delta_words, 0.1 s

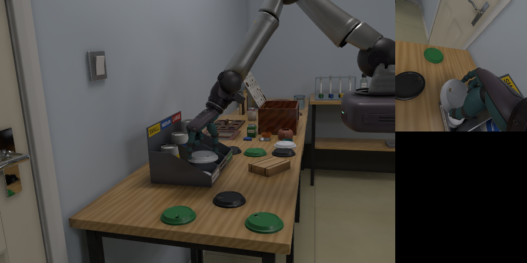R 0 313 1059, 0 100 0, -90 0 -44, 51, tips 15 1 124, 15 90 126, 6 44 66, -10 41 59, -21 40 54. Base. Camera 427, -1 22 97, 100 5 0

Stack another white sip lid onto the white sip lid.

R left 7 down 2 away 47 tipaway 0 close 15t500507501i500493500m500500501r500500501l500500500 B500500500
